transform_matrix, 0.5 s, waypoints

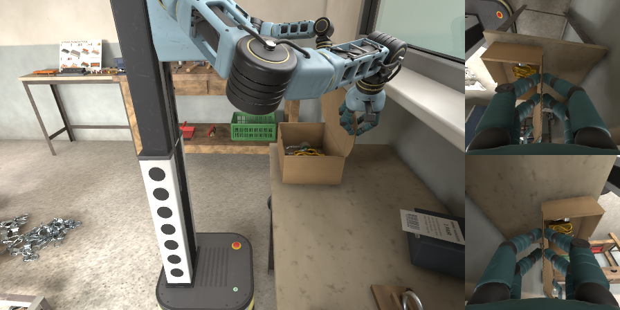R 483 -180 1032, 8 42 -91, -98 18 0, 0, tips 18 -6 131, 19 8 131, -19 9 131, -19 -6 131. L 505 202 1033, 3 -42 -91, 100 6 0, 0, tips 19 6 132, 19 -8 131, -19 -8 131, -19 6 130. Base. Camera 186 -855 1327, -4 87 -49, 100 3 -4
right matrix: -0.167 -0.983 0.079 0.483 -0.891 0.185 0.415 -0.180 -0.423 -0.001 -0.906 1.032; gripper: 0.000; thumb: 0.018 -0.006 0.131; index: 0.019 0.008 0.131; middle: -0.019 0.009 0.131; ring: -0.019 -0.006 0.131
left matrix: -0.053 0.998 0.028 0.505 0.907 0.060 -0.416 0.202 -0.417 0.003 -0.909 1.033; gripper: 0.000; thumb: 0.019 0.006 0.132; index: 0.019 -0.008 0.131; middle: -0.019 -0.008 0.131; ring: -0.019 0.006 0.130
base: 0.000 0.000 0.000

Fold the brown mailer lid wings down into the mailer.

right matrix: -0.527 -0.812 0.249 0.457 -0.734 0.583 0.348 -0.169 -0.428 0.001 -0.904 1.032; thumb: 0.018 0.003 0.127; index: 0.019 -0.005 0.125; middle: -0.019 -0.003 0.125; ring: -0.019 0.005 0.125
left matrix: -0.430 0.880 0.203 0.478 0.799 0.475 -0.369 0.194 -0.421 0.003 -0.907 1.034; thumb: 0.019 -0.004 0.126; index: 0.019 0.005 0.125; middle: -0.019 0.006 0.124; ring: -0.019 -0.004 0.126
